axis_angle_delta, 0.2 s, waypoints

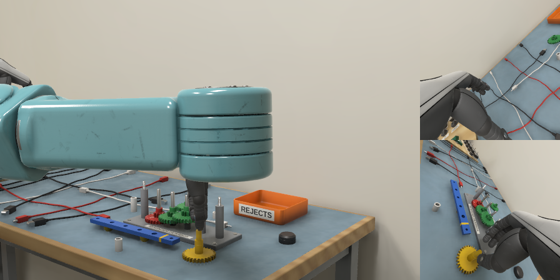R 452 -261 73, 6 5 -100, 75 66 8, 24, tips 15 27 124, 23 66 126, 6 66 125. L 459 292 206, 0 0 -100, -100 0 0, 96, tips 15 12 123, 21 -106 124, 4 -106 125. Base. Camera -269 -860 375, 77 61 -17, 62 -78 -1

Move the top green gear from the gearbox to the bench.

right position: 1.9 2.5 2.6; rotation: -0.03 0.04 -1.00 11.2; gripper: 2.4; thumb: 0.0 0.0 0.0; index: 0.0 0.0 0.0; middle: 0.0 0.0 0.0
left position: 0.1 0.0 0.0
base: 0.0 0.0 0.0
